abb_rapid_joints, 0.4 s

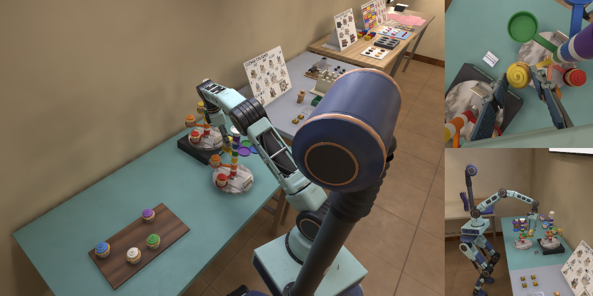R joints -18 53 -28 61 3 76 108, 633 -38 186, -11 -32 -94, -94 34 0, 45. Torso joints 326. Base. Camera -244 498 996, 66 -39 -64, -48 -88 4
MoveAbsJ [-18.5,53.0,-27.7,61.1,2.9,76.2,108.4], vmax, fine, tool0;
g_MoveTo 45.2;
Set_torso [325.8];
Set_base [0.0,0.0,0.0];

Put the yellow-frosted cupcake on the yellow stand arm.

MoveAbsJ [-18.5,53.9,-27.5,61.8,3.1,74.6,108.7], vmax, fine, tool0;
g_MoveTo 44.5;
Set_base [0.1,-0.1,0.0];
